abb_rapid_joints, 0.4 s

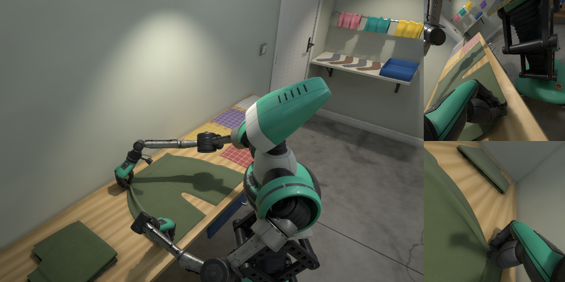R joints 56 33 -34 49 70 -61 -52, 650 -325 877, 7 -7 -100, 73 68 0, 1, tips 16 34 125, 22 50 126, 4 50 126, -12 47 122, -28 49 109. L joints 54 22 -56 78 87 -93 -85, 429 30 877, 0 0 -100, 65 76 0, 0, tips 16 -40 125, 22 -54 127, 1 -52 125, -13 -47 122, -28 -49 109. Torso joints 304. Base. Camera 328 860 1924, -7 -83 -56, -100 8 1
T_ROB_R: MoveAbsJ [55.9,33.3,-33.9,48.6,70.3,-61.3,-51.6], vmax, fine, tool0;
T_ROB_R: g_MoveTo 0.6;
T_ROB_R: Set_thumb [16.3,34.3,124.8];
T_ROB_R: Set_index [21.7,50.1,125.6];
T_ROB_R: Set_middle [3.6,49.6,126.4];
T_ROB_R: Set_ring [-12.5,47.1,122.1];
T_ROB_R: Set_little [-27.6,49.3,109.2];
T_ROB_L: MoveAbsJ [53.7,21.7,-56.2,78.4,87.5,-93.4,-84.6], vmax, fine, tool0;
T_ROB_L: g_MoveTo 0.0;
T_ROB_L: Set_thumb [16.3,-40.0,125.0];
T_ROB_L: Set_index [21.8,-54.0,126.7];
T_ROB_L: Set_middle [1.2,-51.7,125.4];
T_ROB_L: Set_ring [-12.8,-47.4,121.8];
T_ROB_L: Set_little [-27.5,-48.8,109.3];
Set_torso [303.9];
Set_base [0.0,0.0,0.0];

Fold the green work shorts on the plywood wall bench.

T_ROB_R: MoveAbsJ [55.5,34.1,-33.7,50.1,70.2,-61.9,-50.9], vmax, fine, tool0;
T_ROB_R: g_MoveTo 0.0;
T_ROB_R: Set_thumb [20.7,75.7,102.3];
T_ROB_R: Set_index [17.7,25.2,112.9];
T_ROB_R: Set_middle [5.5,35.7,118.5];
T_ROB_R: Set_ring [-12.4,47.1,121.5];
T_ROB_R: Set_little [-27.5,49.6,109.2];
T_ROB_L: MoveAbsJ [54.2,22.0,-55.7,79.8,87.8,-94.3,-83.0], vmax, fine, tool0;
T_ROB_L: Set_thumb [21.0,-82.0,101.1];
T_ROB_L: Set_index [18.9,-27.0,113.7];
T_ROB_L: Set_middle [4.7,-40.0,118.9];
T_ROB_L: Set_ring [-12.5,-47.1,121.8];
T_ROB_L: Set_little [-27.7,-49.0,109.3];
Set_base [0.1,0.0,0.0];
